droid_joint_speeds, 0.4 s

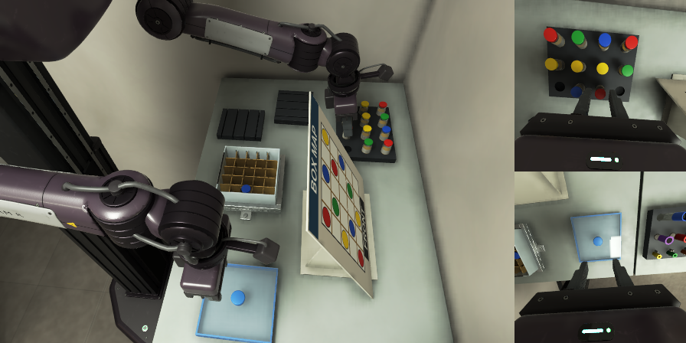R joints -35 -1 1 122 -2 -88 0, 276 -228 142, -1 0 -100, -1 -100 0, 46. L joints 6 -1 -2 73 3 -67 -2, 515 210 55, 20 0 -98, -1 -100 0, 32. Torso joints 945. Base. Camera 392 -420 708, -11 58 -80, 99 11 -5

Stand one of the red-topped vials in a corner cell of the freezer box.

[0.00, 0.00, 0.00, 0.00, 0.00, 0.00, 0.00, 0.58, 0.00, 0.00, 0.00, 0.00, 0.00, -0.01, 0.00, 0.87, 0.000, 0.000, 0.000, 0.000]
